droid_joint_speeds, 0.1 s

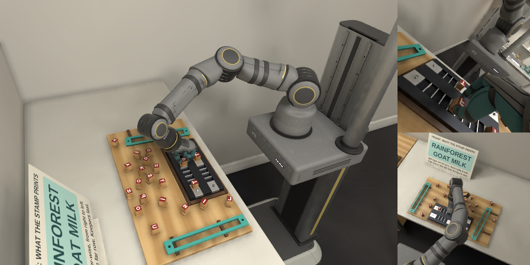R joints 31 72 63 70 -48 106 -144, 463 -9 56, 1 -13 -99, -100 6 -2, 6, tips 12 27 104, 13 52 105, 5 38 53. Torso joints 582. Base. Camera 732 646 754, -34 -70 -63, -92 40 5

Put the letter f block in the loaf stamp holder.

[-0.03, 0.22, 0.01, -0.41, 0.11, 0.22, -0.37, 1.00, 0.000, 0.000, 0.000, 0.000, 0.000, 0.000, 0.000, 0.000, 0.000, 0.000, 0.000, 0.000, 0.00]
